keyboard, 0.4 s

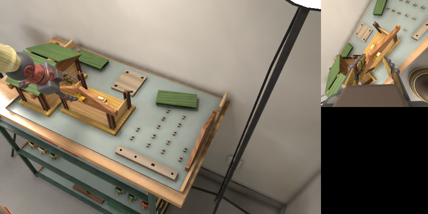R -335 771 717, 24 85 46, 26 41 -88, 57. Base. Camera 1025, 0 77 63, 100 0 0

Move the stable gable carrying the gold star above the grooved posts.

> d8 r6 w15 k10 e16 j12
